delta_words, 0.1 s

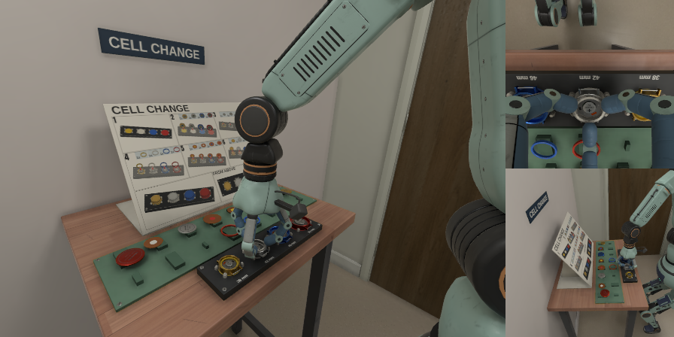R 15 293 393, -1 100 0, -97 -1 -25, 31, tips 0 -24 132, 20 11 132, -20 11 132. Base. Camera 1179, 1 31 95, 100 -3 0

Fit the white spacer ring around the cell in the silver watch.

R right 0 close 15t500502499i498498499m501500499 B500500500
